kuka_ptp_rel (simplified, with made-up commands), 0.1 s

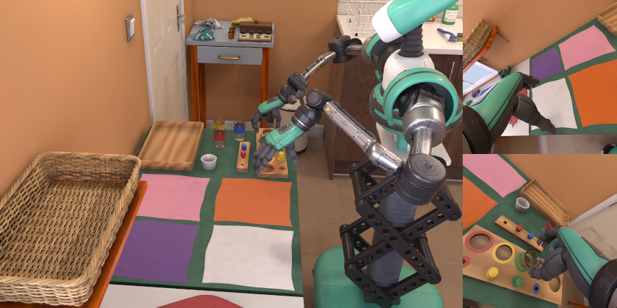R joints 66 61 -79 124 35 -70 70, 466 -169 889, 1 0 -100, 100 1 1, 57, tips 15 11 124, 23 83 125, 6 83 126, -10 41 66, -22 39 60. L joints 27 77 -11 135 55 -89 61, 426 305 1035, 0 0 -100, -95 -30 0, 96, tips 15 12 123, 21 -106 124, 4 -106 125, -13 -107 122, -28 -104 102. Torso joints 276. Base. Camera 437 1499 1782, 8 -85 -52, -99 -10 1

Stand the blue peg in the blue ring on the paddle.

R: PTP_REL {A1 0.47, A2 -0.98, A3 0.35, A4 -1.33, A5 0.69, A6 -0.10, A7 -0.74}
R: GRIP(51.3)
R: SET_index({index_x 0.0, index_y 2.3, index_z 0.1})
R: SET_middle({middle_x 0.0, middle_y 1.9, middle_z -0.4})
